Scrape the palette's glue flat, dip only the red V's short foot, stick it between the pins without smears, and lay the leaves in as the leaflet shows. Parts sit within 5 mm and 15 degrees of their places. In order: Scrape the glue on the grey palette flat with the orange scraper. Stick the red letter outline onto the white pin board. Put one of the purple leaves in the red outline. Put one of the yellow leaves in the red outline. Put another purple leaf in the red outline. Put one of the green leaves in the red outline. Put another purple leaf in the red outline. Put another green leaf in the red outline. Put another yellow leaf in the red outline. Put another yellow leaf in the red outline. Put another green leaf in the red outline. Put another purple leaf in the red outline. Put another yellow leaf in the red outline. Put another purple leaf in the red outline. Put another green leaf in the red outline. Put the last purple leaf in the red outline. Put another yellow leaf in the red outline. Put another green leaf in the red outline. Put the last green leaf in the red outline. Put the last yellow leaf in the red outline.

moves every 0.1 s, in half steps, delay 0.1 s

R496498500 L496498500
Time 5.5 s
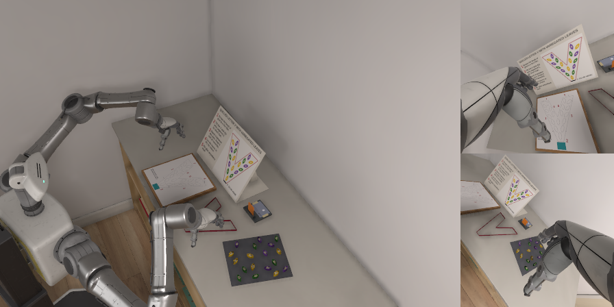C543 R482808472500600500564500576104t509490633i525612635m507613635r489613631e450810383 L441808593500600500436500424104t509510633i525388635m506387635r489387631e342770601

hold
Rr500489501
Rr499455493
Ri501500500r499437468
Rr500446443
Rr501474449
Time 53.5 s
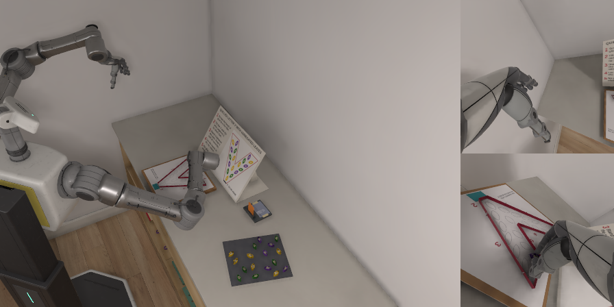C543 R465882609500600500448500586002t517537622i519562623m507547574r489544566e464822503 L378768654500600500472500404104t509510633i525388635m506387635r489387631e284730621

R498486498
R496476498t500498500i500502500
R498470494t500498500i500504500m500500501r500500501
R504474476498500500500t499495500i499507500m500500502r500499503
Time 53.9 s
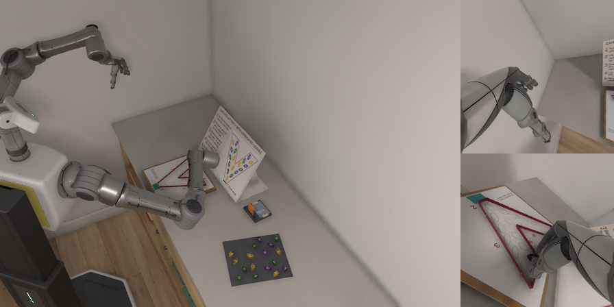C543 R465879609500600500448500586004t517535622i519563623m507547574r489544566e465820503 L378768654500600500472500404104t509510633i525388635m506387635r489387631e284730621

R515482452496500500500t499492500i499510500m500499504r500499504
R525492426496498498500t499492500i499509500m500500505r500499504
R534498407496498498500i499506500r500500503
R534504397494498498500
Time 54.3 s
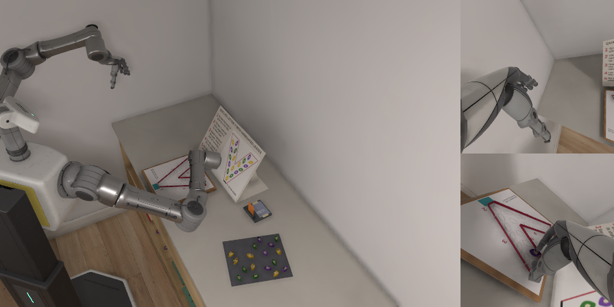C543 R469876598501600498448502585017t516527622i518574623m507547579r489543570e468815491 L378768654500600500472500404104t509510633i525388635m506387635r489387631e284730621

R536506395494498498500
R536506397494498498500
R536504397494496498500
R536504397492494498500
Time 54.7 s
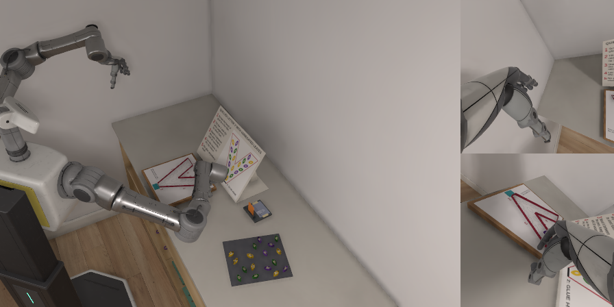C543 R478878576503600495447506584019t516526622i517575623m507547580r489544571e469806475 L378768654500600500472500404104t509510633i525388635m506387635r489387631e284730621

R538504395492494498500
R538504395494496498500
R536504395494494498500
R536504395494494498500
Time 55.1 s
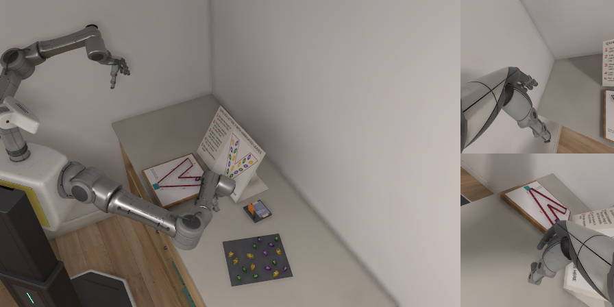C543 R486879555505600492444510582019t516526622i517575623m507547580r489544571e467798462 L378768654500600500472500404104t509510633i525388635m506387635r489387631e284730621

R538502397494492496500
R538502397492492496500
R536500395492490496500
R536500395494490496500
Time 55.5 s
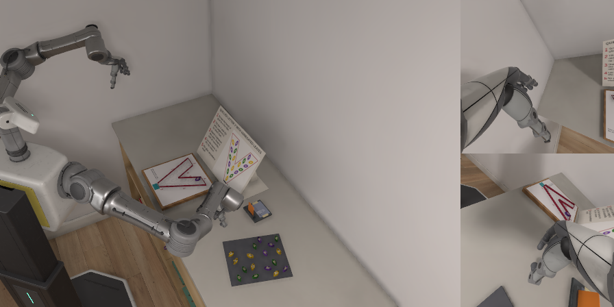C543 R495880533508599488439514578019t516526622i517575623m507547580r489544571e464793453 L378768654500600500472500404104t509510633i525388635m506387635r489387631e284730621

R538500395494490496500
R536500399494490496500
R534502407494488496500e490490482
R525506424496490496500e496492490
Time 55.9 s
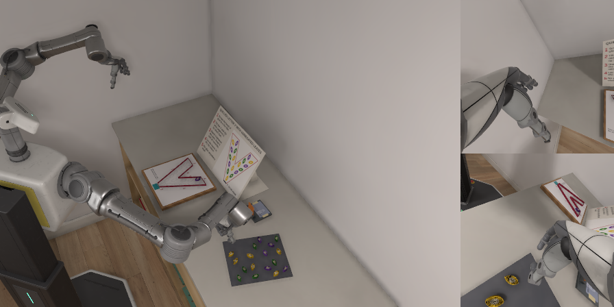C543 R504880512512598486434518573019t516526622i517575623m507547580r489544571e461790445 L378768654500600500472500404104t509510633i525388635m506387635r489387631e284730621

R517506448496492498500e496502496
R509504472e500506502
hold
hold
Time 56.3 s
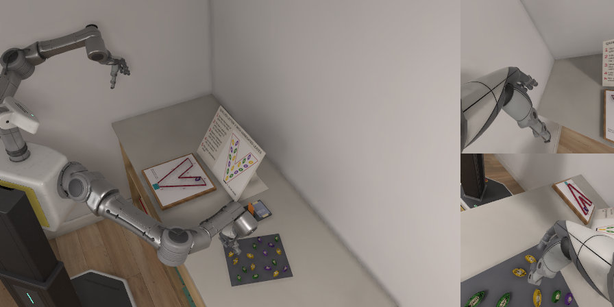C543 R507881503514598486431520569019t516526622i517575623m507547580r489544571e460790444 L378768654500600500472500404104t509510633i525388635m506387635r489387631e284730621

hold
R496514500500498498500t500502500i500499500
R496530500500496498500t501505500i501495500
R496532500500496500500t501505500
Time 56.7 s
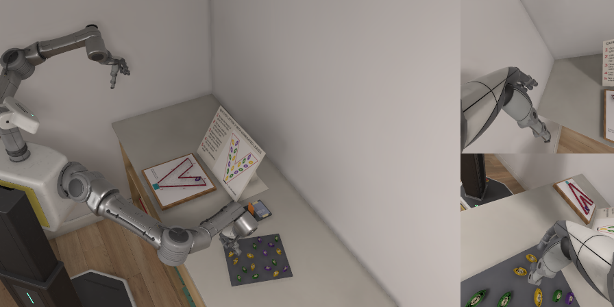C543 R507884503515598485431521569018t516527622i517575623m507547580r489544571e460792445 L378768654500600500472500404104t509510633i525388635m506387635r489387631e284730621

R498522500t501505500i501495500
R498510500500498498500t501505500i500495500
Rt501505500
Rt501505500i500496500
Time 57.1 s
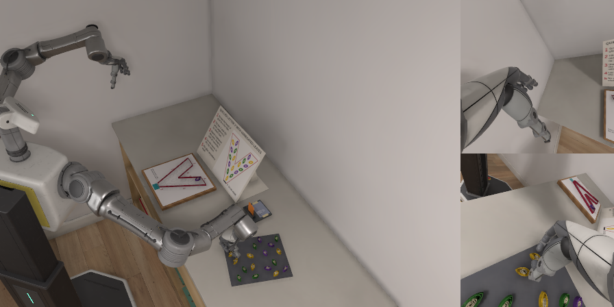C543 R507888503515598485429521567008t517533622i518568623m507547580r489544571e460795446 L378768654500600500472500404104t509510633i525388635m506387635r489387631e284730621

Rt501505500i501495500
R498498500t501505500
Rt501505500i501495500
Rt500502499i500499499
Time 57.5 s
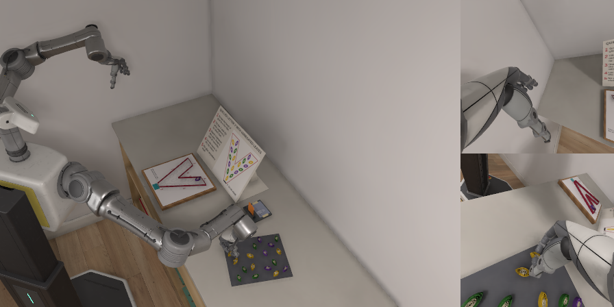C543 R507888503516598485429521567001t518538623i519564624m507547580r489544571e460795446 L378768654500600500472500404104t509510633i525388635m506387635r489387631e284730621

R498496498t500503499i500498499m500500498r500500498
R498494498i500498498m500500497r500500497
R498488498t500503499i500497499m500500496r500500497
R498478500m500500497r500500497
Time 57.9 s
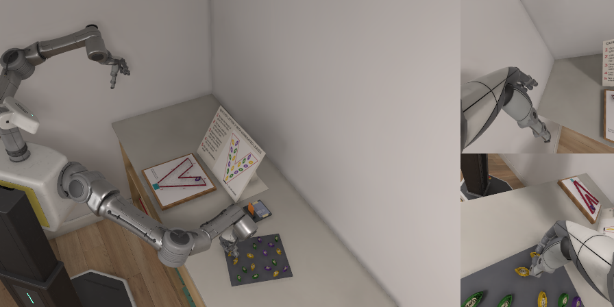C543 R507887503516598486429521567001t518539622i519564623m507547577r489544568e460794446 L378768654500600500472500404104t509510633i525388635m506387635r489387631e284730621

R496468500
R490460512500506502500m500500498r500501498
R479456528502512502500
R467462553502520502500e506474502
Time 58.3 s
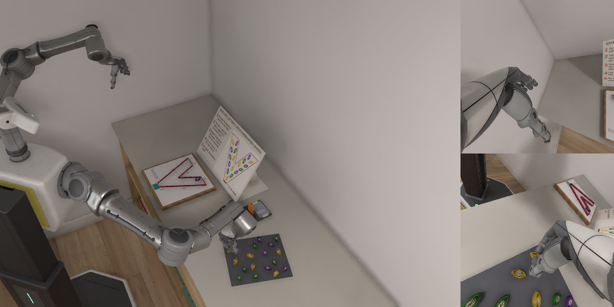C543 R506880506514598485432521570001t518539622i519564624m507547574r489544566e460789444 L378768654500600500472500404104t509510633i525388635m506387635r489387631e284730621

R457470577504528504500e510480510
R452478591504534504500
R450486595506536504500
R452490595508536504500
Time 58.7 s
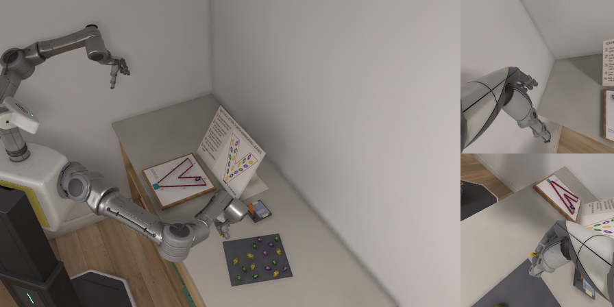C543 R496875524508598484449518584001t518539622i519564624m507547574r489545566e462786446 L378768654500600500472500404104t509510633i525388635m506387635r489387631e284730621

R452492595508536504500
R454492597508534502500
R454494597508534500500
R456496597508536500500
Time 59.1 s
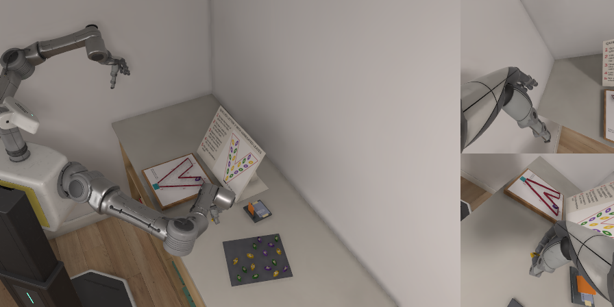C543 R486874544503599486471514595001t518539622i519564624m507547574r489545566e465786453 L378768654500600500472500404104t509510633i525388635m506387635r489387631e284730621

R458496599510536500500
R458496599510534500500
R458498599510534500500
R460498601510536498500
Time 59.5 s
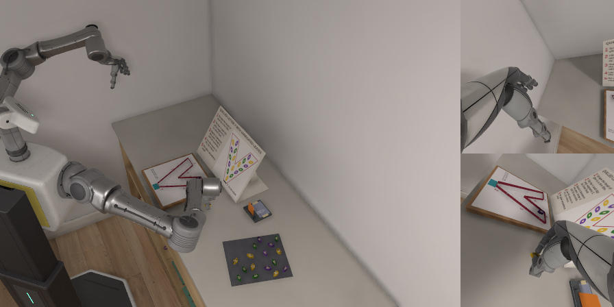C543 R478874564499600491496509600001t518539622i519564624m507547574r489545566e467797460 L378768654500600500472500404104t509510633i525388635m506387635r489387631e284730621

R462498603508536498500
R464500603508534498500
R464500603508534496500
R466502599508534496500
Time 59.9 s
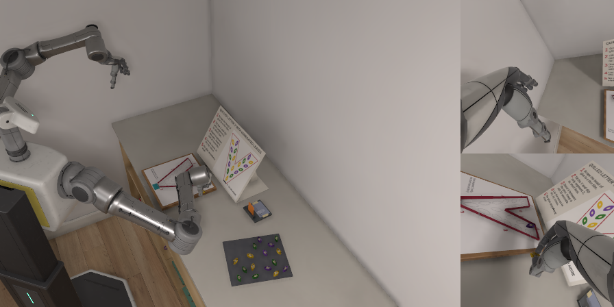C543 R470875586498600496521504598001t518539622i519564624m507547574r489545566e463818474 L378768654500600500472500404104t509510633i525388635m506387635r489387631e284730621

R470504593506532496500
R479510572504524496500
R483512550504516496500
R490508524
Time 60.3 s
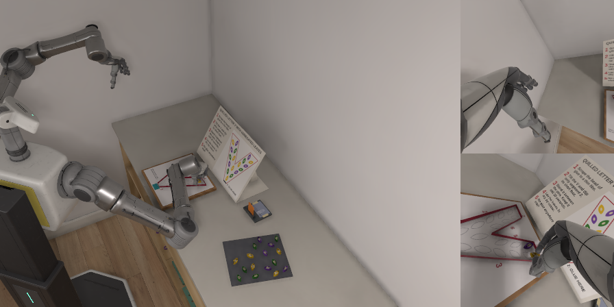C543 R466877601499600499538501592001t518539622i519564624m507547574r489545566e458832489 L378768654500600500472500404104t509510633i525388635m506387635r489387631e284730621

hold
R498498500
hold
hold
